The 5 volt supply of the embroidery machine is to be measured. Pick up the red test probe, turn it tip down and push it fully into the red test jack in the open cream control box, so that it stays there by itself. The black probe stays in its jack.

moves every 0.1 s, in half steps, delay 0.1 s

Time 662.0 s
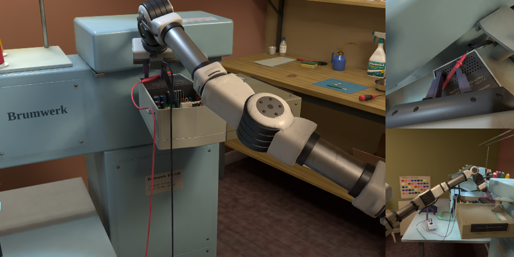C521 R474579546490578562599500515029e532577450

R493510488494498499495
R492510484
R490512483494498499495
R490512483494498499500
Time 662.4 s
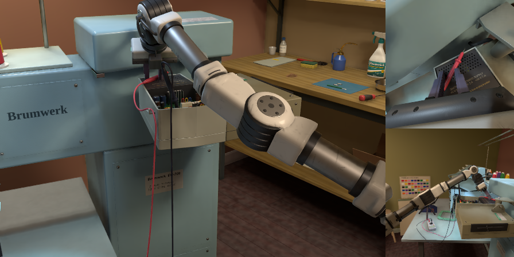C521 R474579544491579560599500515023e532576449

R492512482494498499495
R490512481494498499500
R492512484494500499495
R492512482492500498500
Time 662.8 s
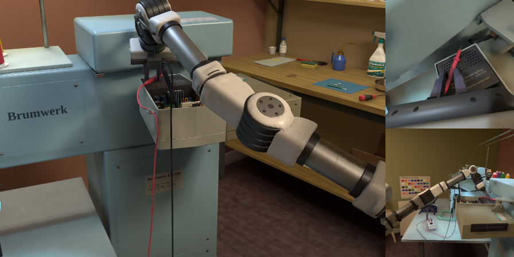C521 R473579542491580559599500515019e532576448

R493512480492498498500
R494510482494498499495
R494510482494498499500
R496508483494498499496
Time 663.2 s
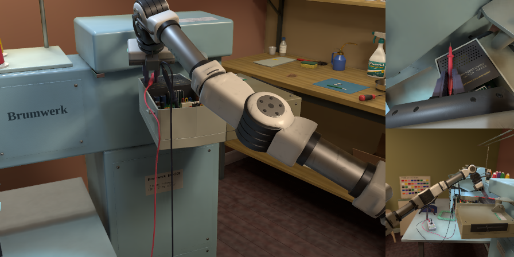C521 R472580538491582556599500515013e532575447

R498506483492498498500
R498506483494498499497
R500504485494500499500
R500504485496500499497
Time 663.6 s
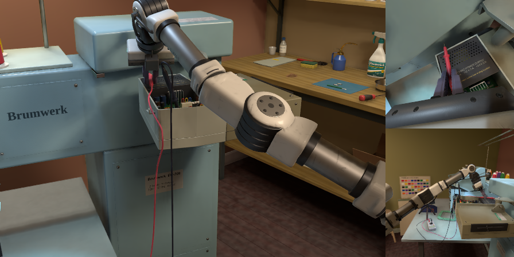C521 R472580536491584554599500516010e532575446

hold
hold
hold
hold
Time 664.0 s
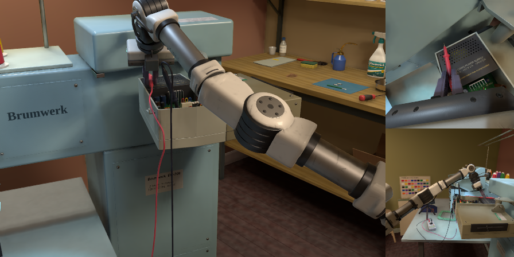C521 R472580535491584554599500516010e531575445

hold
R499502498498500500495
R501500496
R504492493498500501500
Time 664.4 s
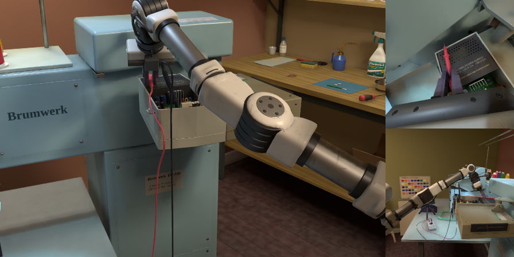C521 R472580535492584553599500515010e531575446

R509484488497502503500
R518476484493504511500
R526472478490508516500
R530470470486512523500
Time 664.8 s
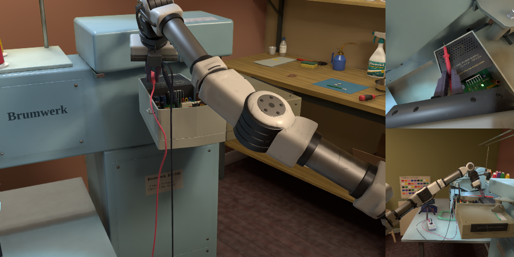C521 R475576531487586550599507513010e531572441

R532468465484516529500
R534468463482516533500
R534468463482516533500
R533470465480518530500
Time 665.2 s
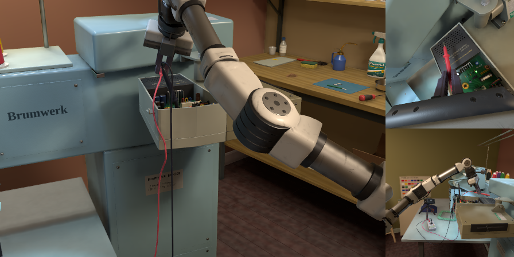C521 R482570524474587541596529500010e531568431

R530472464479518528500
R524476463478520523500
R517482463476524521500e507486481
R511488464475526518500
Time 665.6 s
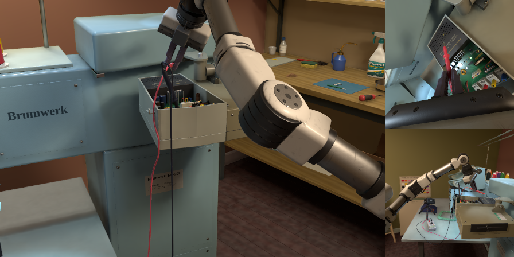C521 R487565517463587532588544481010e532563425

R507492465473526516500
R506490467473526516500
R509490465473526516500
R507490465473526516500
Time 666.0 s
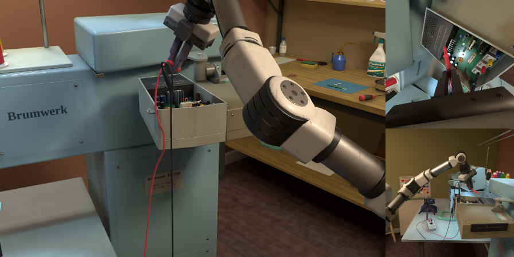C521 R489563510458588523577548457010e534560422

R507490465472526514500e498502491
R506490467472526514500e498504493
R506492467474524514500e500498485
R507490465473524516500e508488477
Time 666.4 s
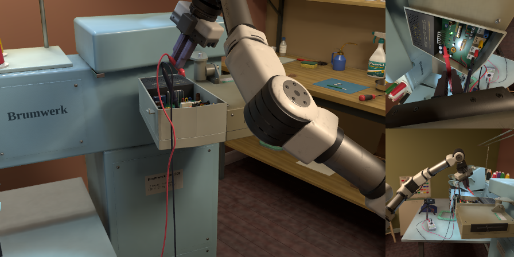C521 R490562503453587515562545436010e534560419

R507488465473526516500
R506490467471526516500
R505492470473526516500
R504496474473526516500
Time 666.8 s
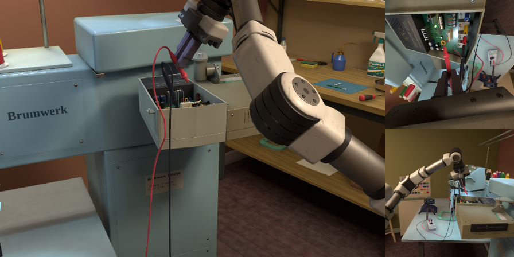C521 R491560496445583508544537418010e536557414

R501500478474526514500e501500480
R500506482474524514500e498504483
R499510487476524515500
R499508489478520513500
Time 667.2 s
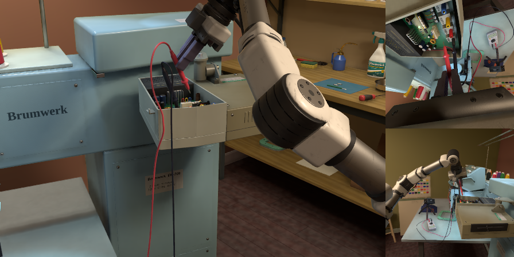C521 R491561492438578503525525406010e536557410

R500504492484514508500
R501502496491508504500
R500502498497504503500
hold
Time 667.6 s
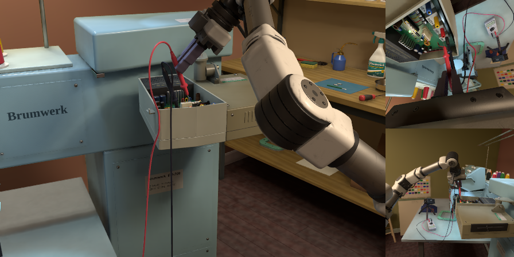C521 R491561491434575502518518403010e536556408

hold
hold
hold
hold
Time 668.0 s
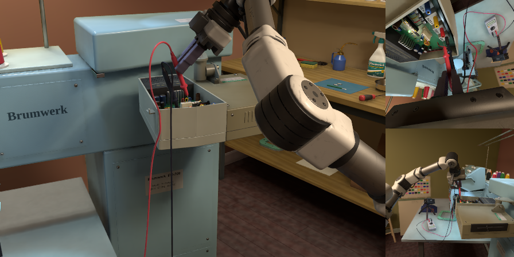C521 R491561491434575502517518403010e536557408

hold
R499504498501502502500
R499508498500502506500
R499510498
R501510502
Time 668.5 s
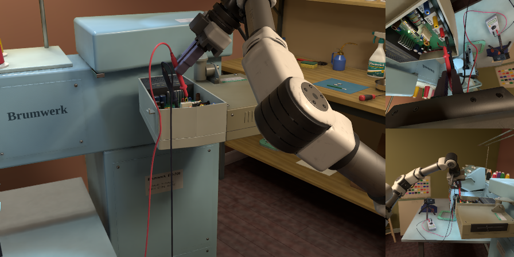C521 R491562491432573503516519403010e536557406

R501510502
R503512503
R502510500
R501506502
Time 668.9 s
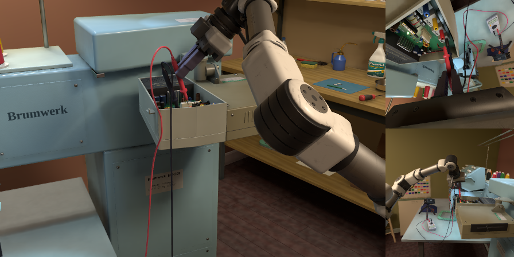C521 R492565491432573503516519403010e536558406

R501504502
hold
R502502500
R502502500502500500500
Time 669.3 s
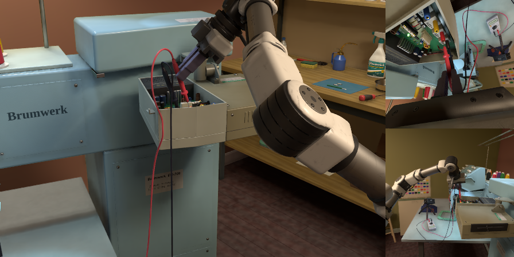C521 R492565492432573503516519403010e535558406

hold
R502502500
R501504502
hold
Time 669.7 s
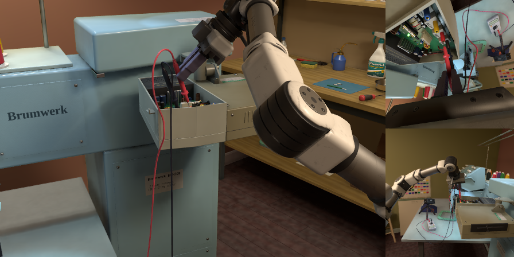C521 R492565492432573504516520403010e535558406

R500506502
hold
hold
hold
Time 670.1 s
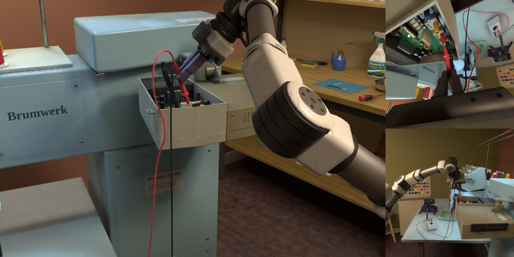C521 R492566492432573504516519403010e535558406

hold
hold
hold
hold
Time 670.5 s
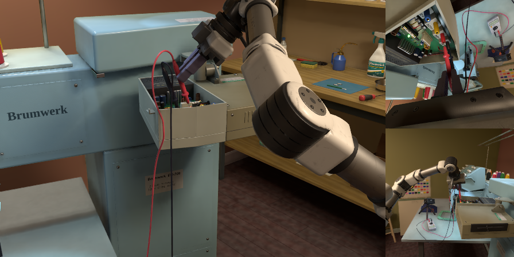C521 R492566492432573504516520403010e535558406

hold
hold
hold
hold
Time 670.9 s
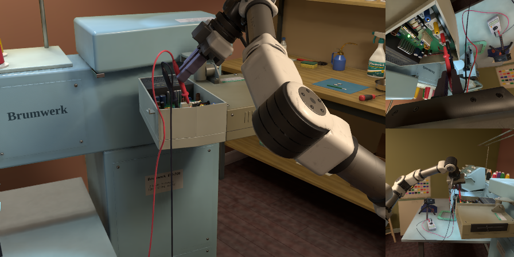C521 R492566492432573504516520403010e535558406

R500502500
R501504502
R501508502
R503510503
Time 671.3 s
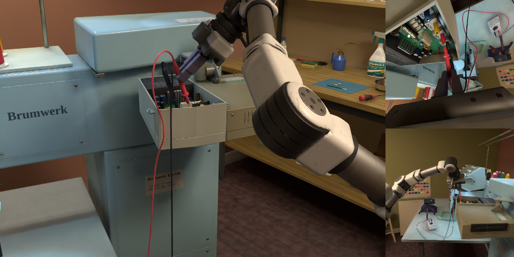C521 R492567492432573504516520403010e535559406

R503512503
R501512502
R501512504
R501512504
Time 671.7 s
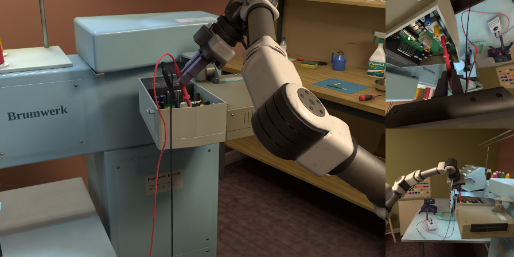C521 R493569492432573504516520403010e535559405

R501512504
R501512504
hold
hold
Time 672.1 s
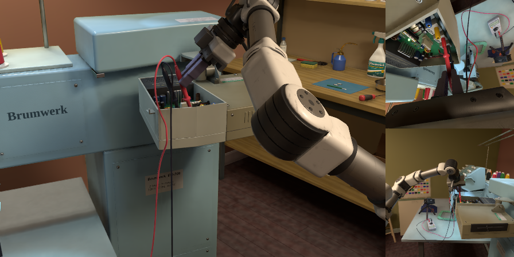C521 R493569492431573504516520403010e535559406

R500508502e495508503
R498502501
R498500501
R498498500
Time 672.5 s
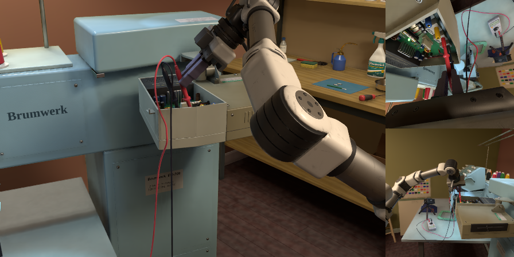C521 R493569493432573504516520403010e534560406

hold
hold
R500498500500500500534
hold
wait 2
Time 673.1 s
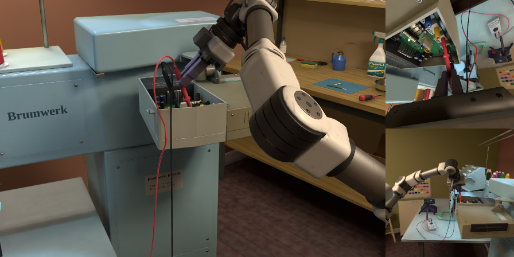C521 R493569493432574504516519403019e534560406

hold
hold
R506496501
R512486503
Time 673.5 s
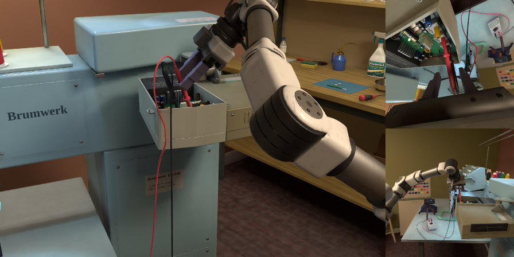C521 R493569493432573504516519403044e534560406

R523468508501500504500
R532454512504500507500e511482515
R541442516509500513500e506488516
R539442516512500517500e502494517
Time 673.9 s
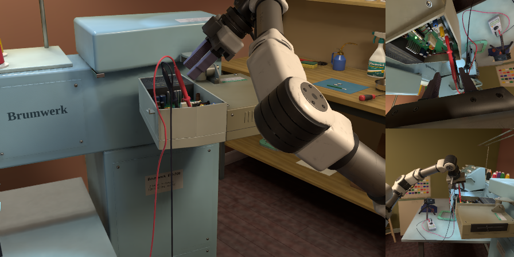C521 R499560495429570506515523404044e536557408

R530458514509500515500e501496513
R515478506504500507500e500498508
R505490503
R500498500502500500500
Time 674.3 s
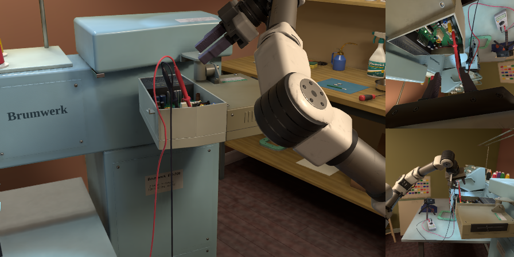C521 R503554497424565509513528405044e536556410

R500500500
hold
hold
hold
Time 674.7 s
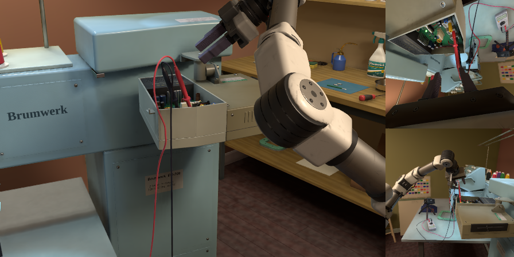C521 R503554497424565509513529405044e536556410

hold
hold
hold
hold
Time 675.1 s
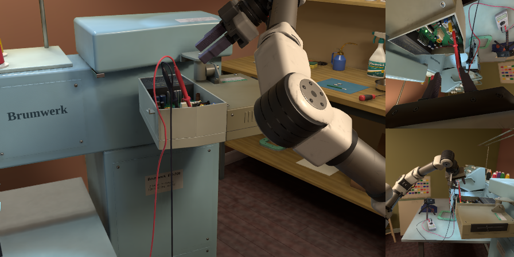C521 R503554497424565509513529405044e536556410

hold
hold
hold
hold
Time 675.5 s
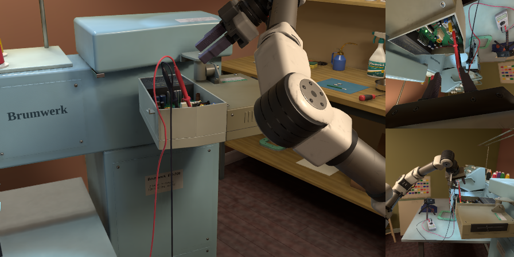C521 R503554497424565509513529405044e536556410

done
